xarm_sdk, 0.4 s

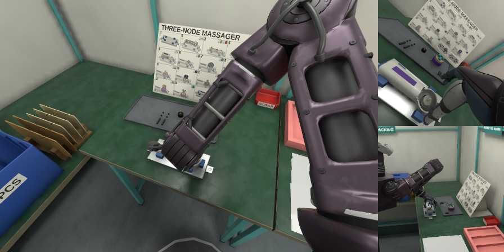R 401 -57 881, 6 -2 -100, 88 -48 6, 79, tips 13 -8 104, 18 87 105, 4 80 106, -8 34 55, -18 33 50. Base. Camera 128 -11 1316, 65 -8 -76, -12 -99 0
arm.set_servo_cartesian([400.8, -57.0, 880.6, 176.4, -1.0, 61.5])
arm.set_gripper_position(831)
arm.move_thumb(12.5, -7.7, 104.1)
arm.move_index(18.5, 87.5, 104.8)
arm.move_middle(4.3, 80.0, 106.1)
arm.move_ring(-8.3, 33.7, 55.4)
arm.move_little(-18.1, 33.1, 50.1)
base.move(0.0, 0.0, 0.0)

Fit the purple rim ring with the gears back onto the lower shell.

arm.set_servo_cartesian([403.5, -58.1, 885.2, 176.4, -1.0, 61.3])
arm.set_gripper_position(794)
arm.move_thumb(12.5, -5.7, 104.5)
arm.move_index(19.5, 83.4, 105.6)
arm.move_middle(5.0, 83.3, 105.4)
arm.move_ring(-8.3, 33.7, 55.5)
arm.move_little(-18.0, 33.1, 50.1)
